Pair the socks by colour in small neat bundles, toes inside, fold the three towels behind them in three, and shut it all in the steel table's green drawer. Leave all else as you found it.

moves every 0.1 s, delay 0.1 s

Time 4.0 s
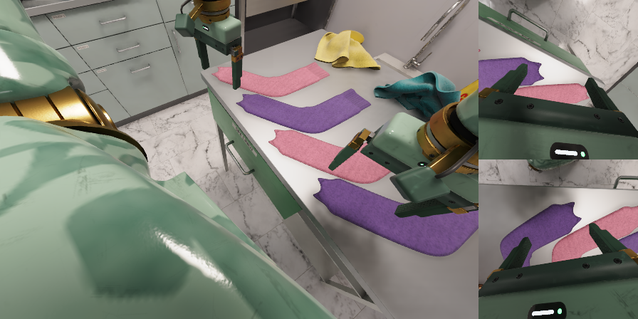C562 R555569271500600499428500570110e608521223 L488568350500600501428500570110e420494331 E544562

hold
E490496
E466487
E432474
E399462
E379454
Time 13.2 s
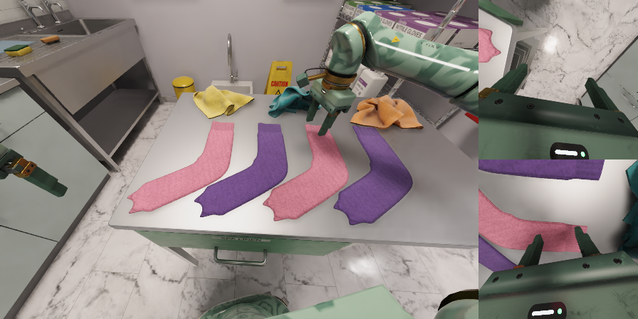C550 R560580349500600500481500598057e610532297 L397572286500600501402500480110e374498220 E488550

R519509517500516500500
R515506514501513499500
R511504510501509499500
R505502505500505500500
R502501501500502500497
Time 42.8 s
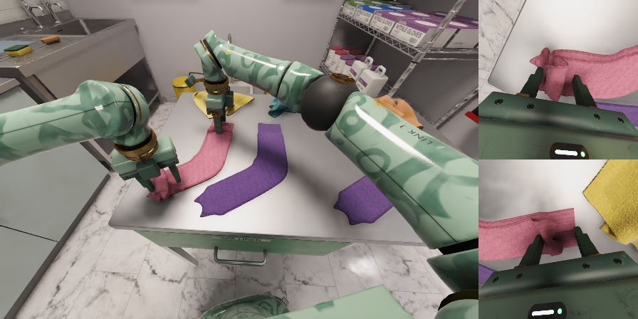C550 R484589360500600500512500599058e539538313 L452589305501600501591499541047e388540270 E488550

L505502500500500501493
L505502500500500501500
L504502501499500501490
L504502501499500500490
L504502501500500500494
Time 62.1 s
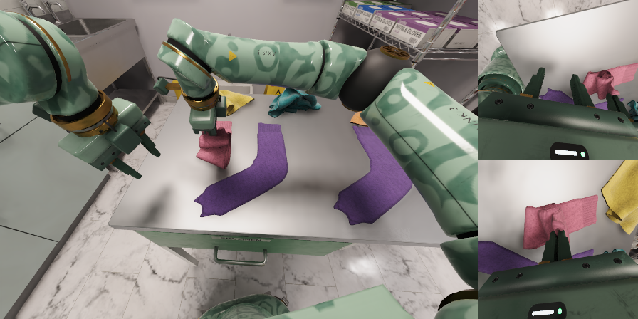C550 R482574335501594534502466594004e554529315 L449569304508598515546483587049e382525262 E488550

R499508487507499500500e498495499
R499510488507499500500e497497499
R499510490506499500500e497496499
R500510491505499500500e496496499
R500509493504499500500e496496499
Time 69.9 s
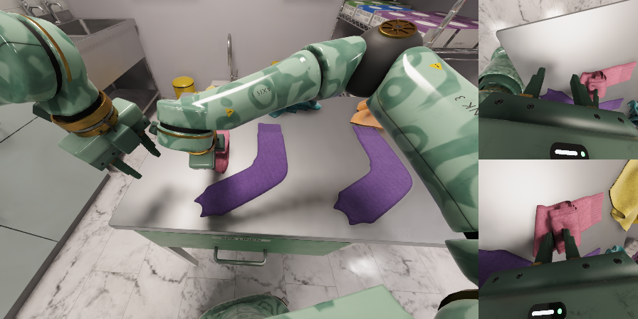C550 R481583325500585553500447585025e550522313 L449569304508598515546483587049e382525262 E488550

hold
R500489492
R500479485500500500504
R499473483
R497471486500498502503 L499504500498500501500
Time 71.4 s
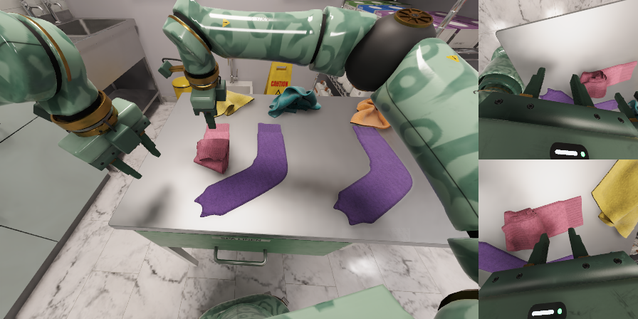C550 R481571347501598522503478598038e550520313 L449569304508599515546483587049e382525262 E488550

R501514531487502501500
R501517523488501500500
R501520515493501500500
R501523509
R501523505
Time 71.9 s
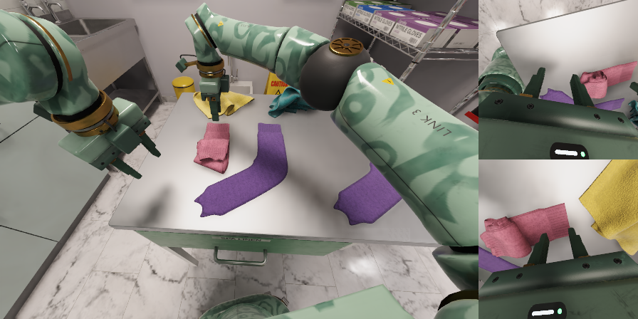C550 R482579361500600500506500600038e534527310 L449569304508599515546483587049e382525262 E488550

R501520502
R500512500
hold
hold
hold
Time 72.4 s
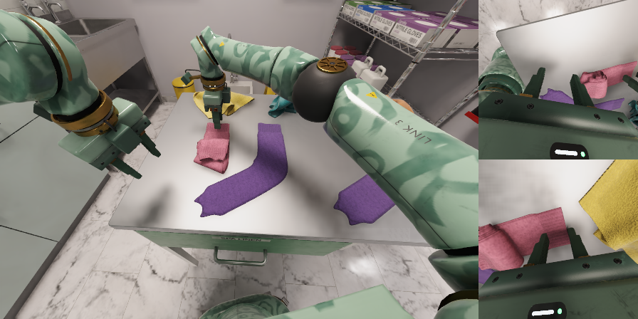C550 R482587362500600500507500600038e533532311 L449569304508599515546483587049e382525262 E488550

R499501498500498500500
R498503495500497500500
R498504494500496500500
R498503494500497500500
R499502496500498500500
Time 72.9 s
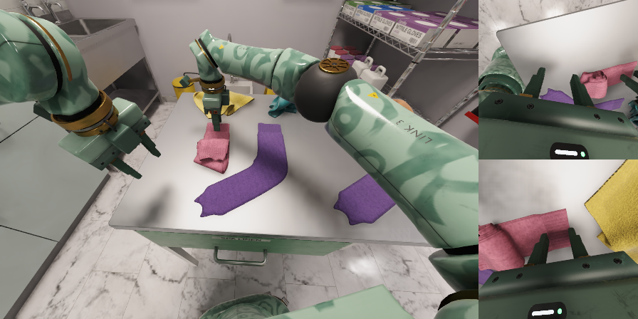C550 R481589361500600500502500600038e534532311 L449569304508599515546483587049e382525262 E488550

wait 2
R500499499
hold
R500500499
R500501500
R500503500
R500503499
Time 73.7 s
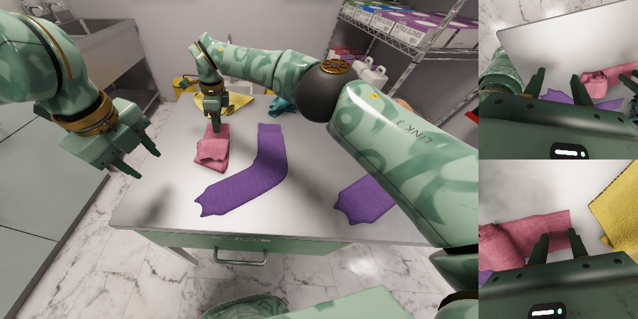C550 R481589360500600500501500600038e535533311 L449569304508599515546483587049e382525262 E488550

R500503499
R501502499
R500502500
R500503500
R500504499
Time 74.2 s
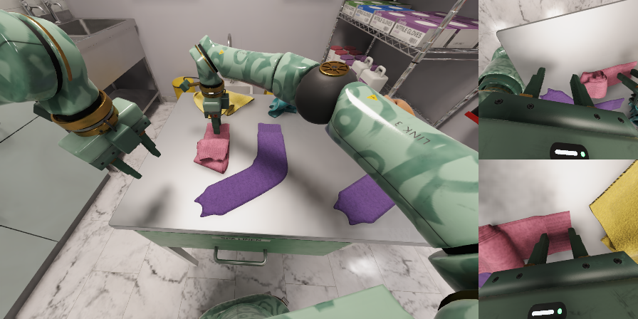C550 R481591360500600500501500600038e535533312 L449569304508599515546483587049e382525262 E488550

hold
hold
R500503499499500500495
hold
R500503498500500500490
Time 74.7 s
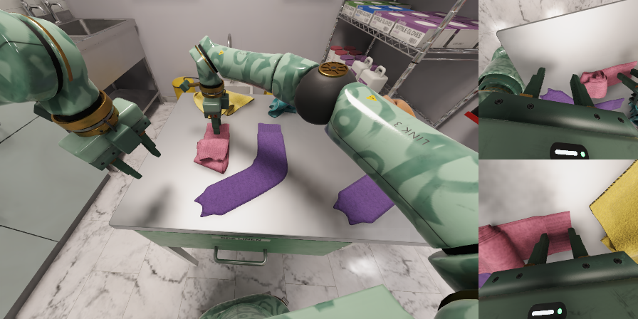C550 R481591360500600500501500600038e535534312 L449569304508599515546483587049e382525262 E488550

R500502497
R501503496500500500494
hold
R500502497499500500494
R500502497
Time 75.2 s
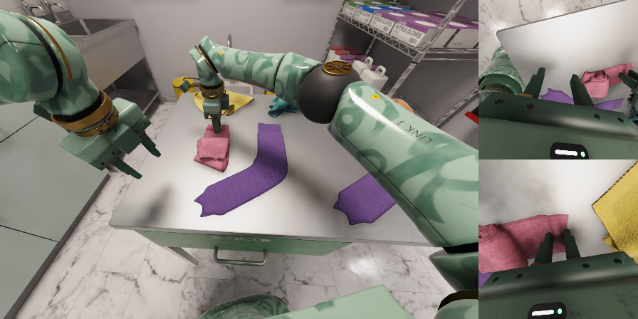C550 R481591359500600501501499600022e536533312 L449569304508599515546483587049e382525262 E488550

R500503496500500500495
R500503496
R500502497500499500497
R500502497
R500503497
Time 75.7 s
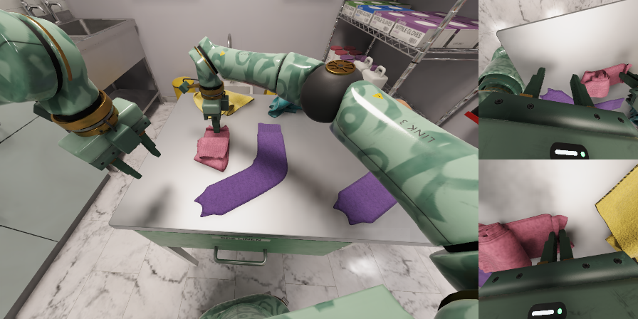C550 R481591358500600500501500600007e538533313 L449569304508599515546483587049e382525262 E488550

R501503496
hold
hold
R500503499
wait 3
R500496498500500500500
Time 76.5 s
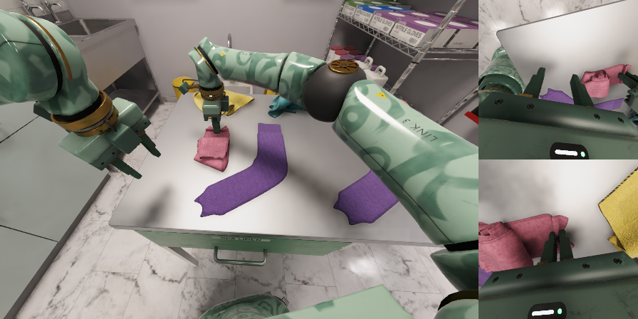C550 R481591357500600500501500600007e539533313 L449569304508599515546483587049e382525262 E488550

R500491496501500500500
R500485494502500500495
R500482492503501500500
R500481490504501499500
R499481489505500499500
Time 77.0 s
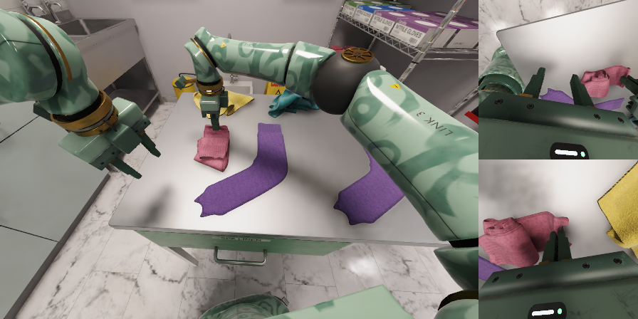C550 R481585354500600504502496600003e542530313 L449569304508599515546483587049e382525262 E488550

R499482488506500500500
R500483487507500500500
R500486485508500500500
R499489484508499500500
R499491482508499500500
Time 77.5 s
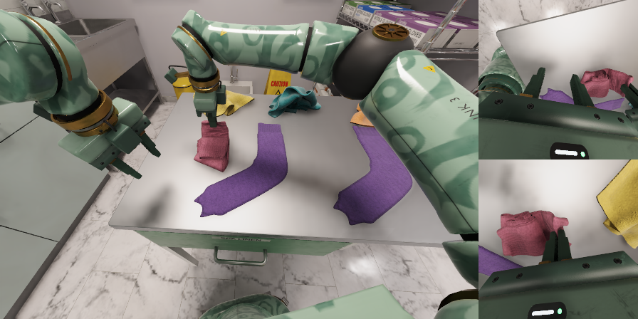C550 R480577348501599517501483599003e548523313 L449569304508599515546483587049e382525262 E488550

R499492481509499500500
R499495481509499500500
R500497481509499500500
R500501481510499500500
R500504481511499500500
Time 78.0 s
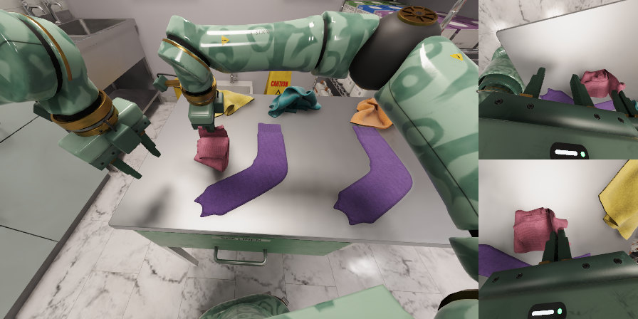C550 R480574338500595533499467595003e552519313 L449569304508599515546483587049e382525262 E488550

R500506482511499500500
R500507483511498500500
R499508486510498500500
R499510489509499500500
R500509492508499500500
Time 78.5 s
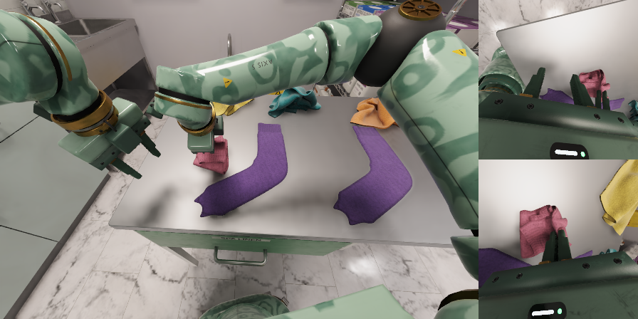C550 R480578330499586550497450586003e552517313 L449569304508599515546483587049e382525262 E488550

R500508494506499500500
R500505496506498499500
hold
hold
hold
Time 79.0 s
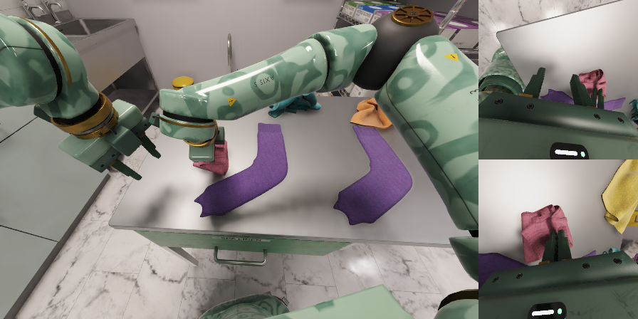C550 R480580329497584554500446584003e551519313 L449569304508598516547482586049e382525262 E488550

R500500498504498497510
R500500497504498497506
hold
R499500497504497497507
R499500497504497497515
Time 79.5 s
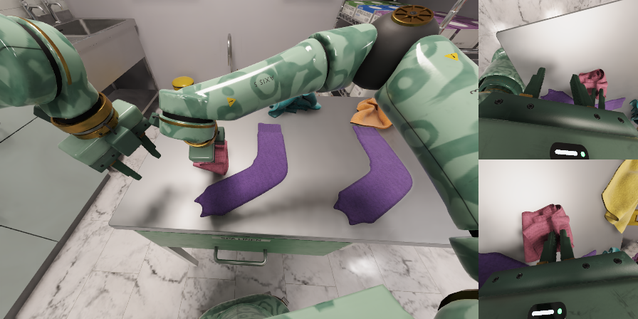C550 R480580328497584554501446584009e551519313 L449569304508598516547482586049e381525262 E488550

R499500496
hold
hold
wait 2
R499493490505497496503
R499485483505497496507
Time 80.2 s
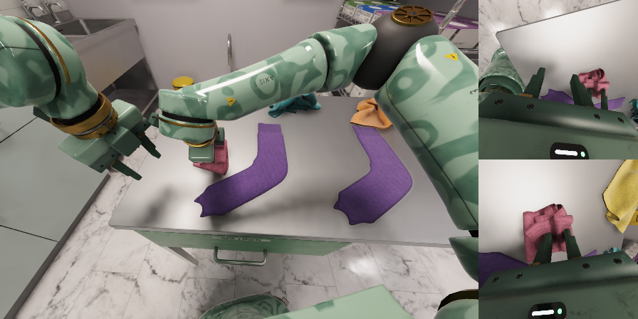C550 R480580328497585553501447585024e551519313 L449569304508598516547482586049e381525262 E488550

R498478479
R497474478505494498503e495482494
R500475482503493498500
R505478487500493497504
R513481492498494497500
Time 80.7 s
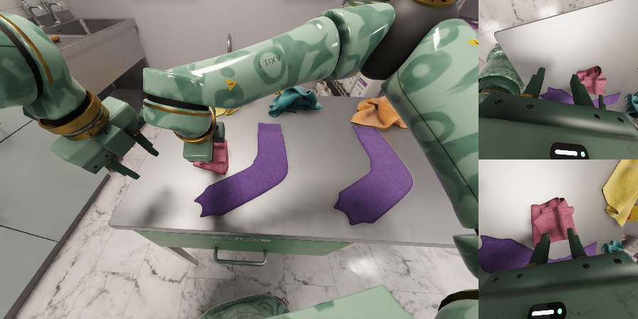C550 R482573321499587550502450587034e552514312 L449567303511597520548477585049e380526260 E488550

R521483495497496497503
R531487500494498497500
R537489502492500498503
R539492503492500499500
R539495504493501499500
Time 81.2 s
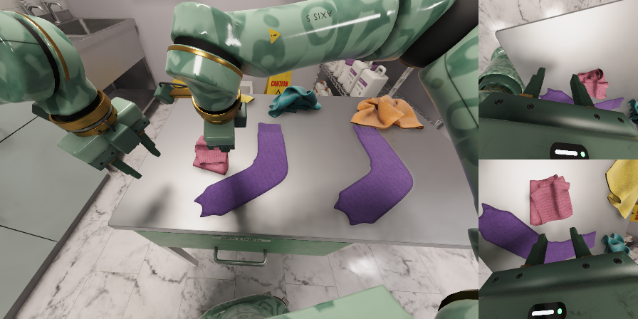C550 R494565320501592539497461592044e565510310 L449568304509598515546482587049e382525262 E488550

R533497504494501499500
R526498503495501499500
R515498502497500499500
hold
hold
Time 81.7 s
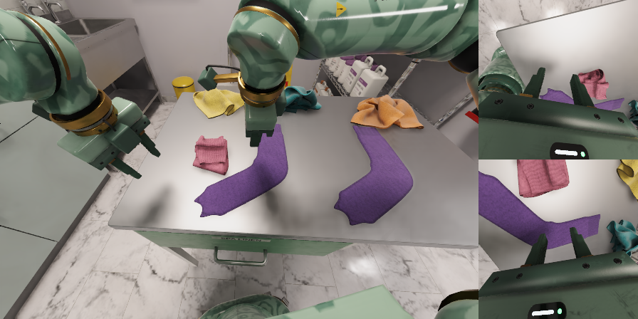C550 R509564321502595530498470595044e580511308 L449568304508599515546483587049e382525262 E488550

hold
R512501504498501500500 L505498507499497501494
R525503509496502500500 L510497517497495501482
R538505514493502501500 L517497526495493502500
R545506516492502501497 L520498531494491503488
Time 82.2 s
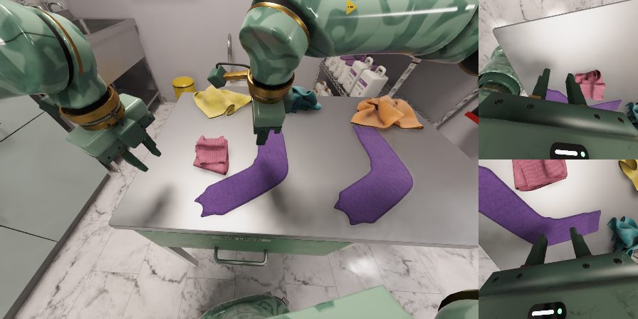C550 R514564323502596527499473596044e585512307 L451568307507599513543485589031e385523266 E488550

R549506518491503501500 L523498533494490503500
R549506518491503501500 L523498533494490503491
R549506518492503501500 L524499532494491502500
R549506518493502500500 L526500533494490502500
R548506519494501500500 L530502536494489502500
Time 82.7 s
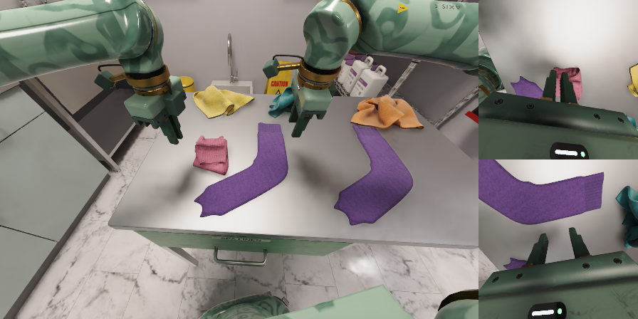C550 R538568332501599512504488599041e605518298 L463567324501600501528498596009e405519280 E488550

R548506519495501500500 L533505538493489501500
R548507520495500500500 L532509534493489501500
R548506520496500499500 L528512528494489501503
R544505518497500499500 L518516516497492501503
R539504516 L509520505498496500497e516519502
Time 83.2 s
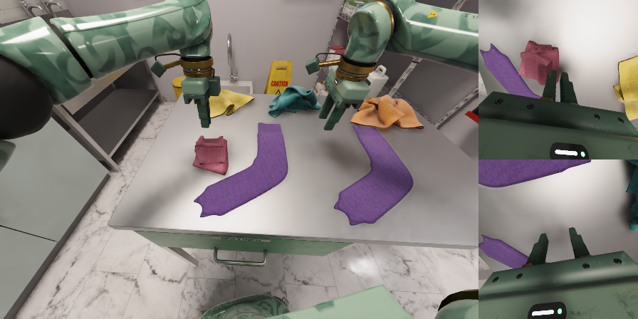C550 R564571343500600501505499600041e615522291 L478570342499599488509512599010e437522289 E488550

R531503513 L502520499500498500500e500517503
R523502510 L500518498
R513501505 L500511499
L500504499
hold
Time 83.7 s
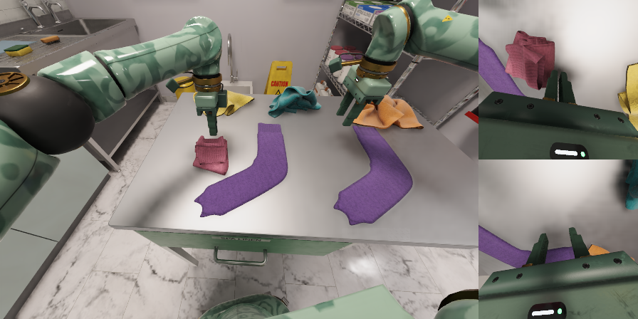C550 R578573349500600500505500600041e617523288 L481580343499599486504514599005e440529291 E488550

hold
hold
hold
L500499496
L500499491
L499499486
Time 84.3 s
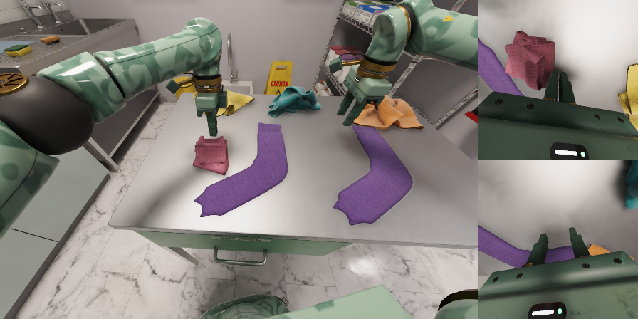C550 R579573349500600500505500600041e618523288 L481580342499599487504513599005e439529291 E488550

L499499483499500500500
L499499482
L499499482
L499499483501500500500
L499499483502501500497
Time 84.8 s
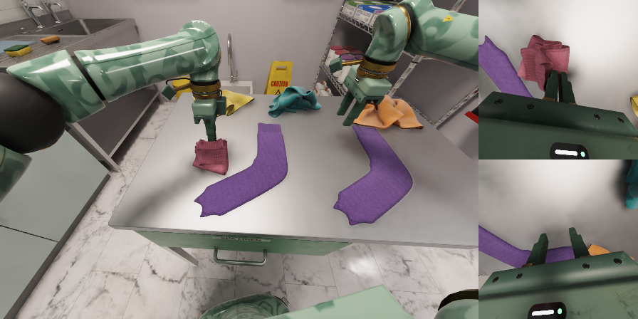C550 R578573349500600500505500600041e618523288 L480580334499599486504514599005e431527290 E488550

L499500483503501499500
L499500484505500499506
L499500484506500500500
L500500484506500500500
L500500484505500500500
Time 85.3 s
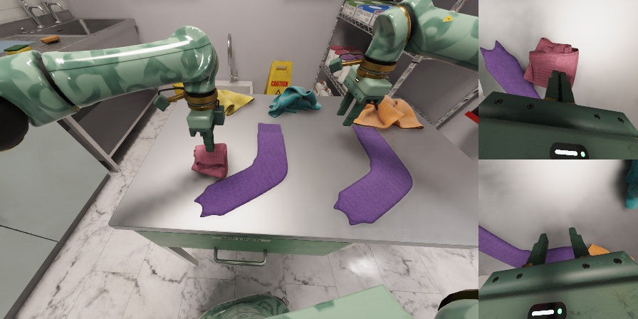C550 R579573349500600500505500600041e618523288 L480580326500600494505506600003e421526288 E488550

L499500484505500499500
L499498484505500500500
L499497484505500500500
L500496484505500500500
L499495485504500499506
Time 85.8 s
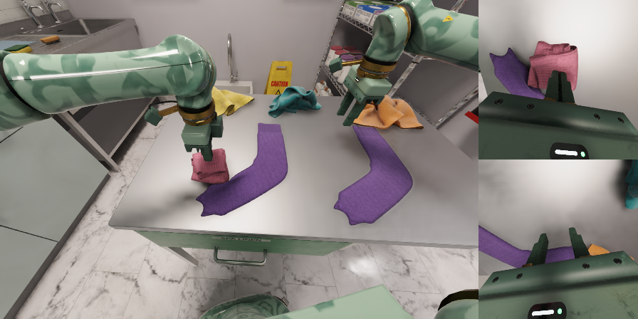C550 R578573349500600500505500600041e618523288 L479580318500600504505496600003e414524285 E488550

L500493485503504500500
L501492486501508500506
L502490486500511500500
L503489487499511500503
L503489488500510500500
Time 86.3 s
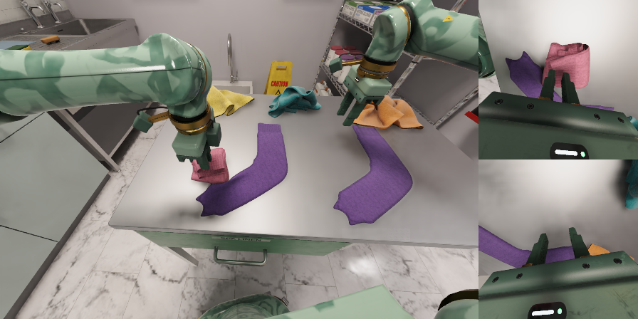C550 R578573349500600500505500600041e618523288 L480576311501600509515491599014e410522283 E488550

L504489490500510500503
L503490492500508500500
L503492494500506500500
hold
hold
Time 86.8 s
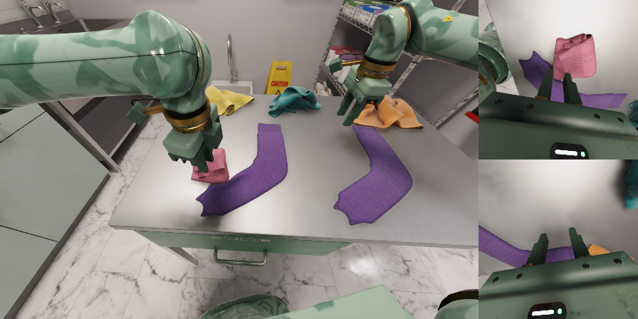C550 R578573349500600500505500600041e618523288 L481571306503600508530491595020e410519282 E488550

hold
B499497500
L500499499 B497490500
B495479500
B492469500
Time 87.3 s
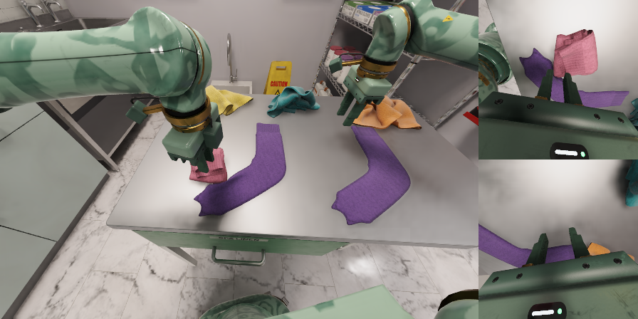C550 R579573349501600500505500600041e617523288 L482571306503600508531491595020e410519283 E488550

B490461499
B488455499
B488453500
B488453500
B489458499
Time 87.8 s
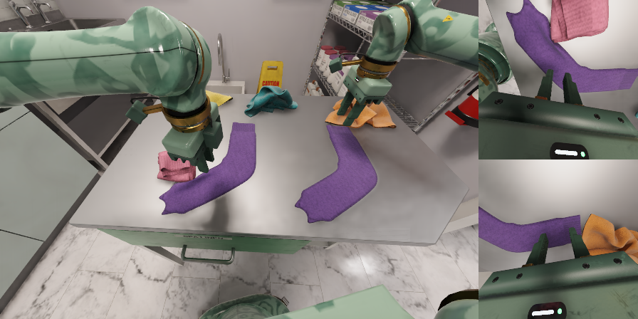C550 R578573349500600500505500600041e615523288 L481571306503600508531491595020e408519283 E488550

B491464499
B493474500
B496484500
hold
hold
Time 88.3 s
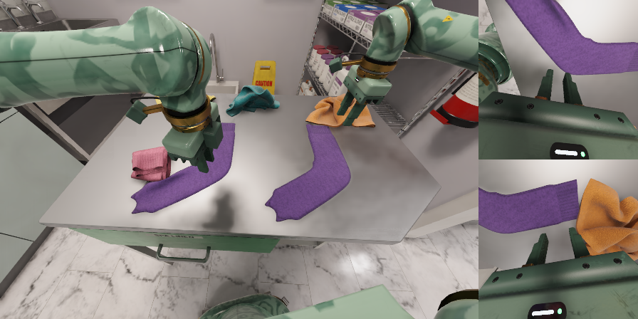C550 R578574349500600500505500600041e617523288 L481571306502600508531491595020e410519282 E488550

hold
hold
hold
R499500501 L509500496499505500503
R497500503 L519501492499510501508
